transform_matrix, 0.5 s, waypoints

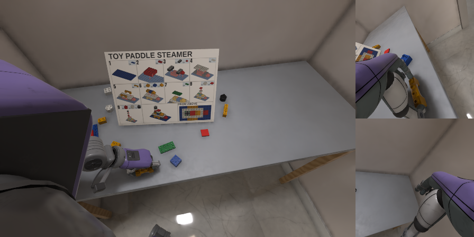R 494 -192 599, 0 0 -100, 100 0 0, 96, tips 15 -12 123, 21 106 124, 4 106 125, -13 107 122. L 228 233 19, 0 0 -100, -73 68 0, 38, tips 15 -10 118, 15 -82 116, 6 -44 70, -10 -40 62. Base. Head 30 55. Camera 127 36 614, 50 29 -82, 50 -87 0
right matrix: -0.001 1.000 0.002 0.494 1.000 0.001 0.002 -0.192 0.002 0.002 -1.000 0.599; gripper: 0.096; thumb: 0.015 -0.012 0.123; index: 0.021 0.106 0.124; middle: 0.004 0.106 0.125; ring: -0.013 0.107 0.122
left matrix: -0.678 -0.735 0.000 0.228 -0.735 0.678 -0.001 0.233 0.001 -0.001 -1.000 0.019; gripper: 0.038; thumb: 0.015 -0.010 0.118; index: 0.015 -0.082 0.116; middle: 0.006 -0.044 0.070; ring: -0.010 -0.040 0.062
base: 0.000 0.000 0.000
head: 0.524 0.959

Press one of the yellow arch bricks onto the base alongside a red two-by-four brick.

left matrix: -0.652 -0.758 0.000 0.231 -0.758 0.652 -0.001 0.233 0.001 -0.001 -1.000 0.035; gripper: 0.024; thumb: 0.016 -0.026 0.116; index: 0.017 -0.067 0.113; middle: 0.006 -0.044 0.065; ring: -0.010 -0.041 0.057
